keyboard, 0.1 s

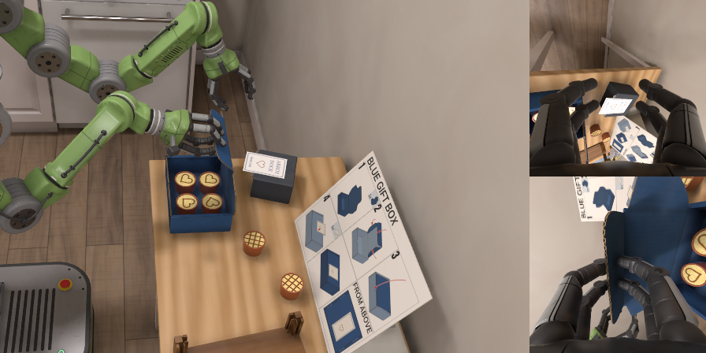R 35 1028 1101, 92 37 15, -36 93 -6, 0, tips 19 -9 147, 18 5 145, -18 5 145, -18 -10 146. L 77 1083 1341, 46 88 -10, 86 -42 29, 58, tips 19 37 146, 18 -37 146, -18 -37 146, -18 37 146. Base. Camera 1264, 10 71 69, 99 -14 0

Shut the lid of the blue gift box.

R> a2 f6 i1 l4 index 0 1 1 middle 0 2 0
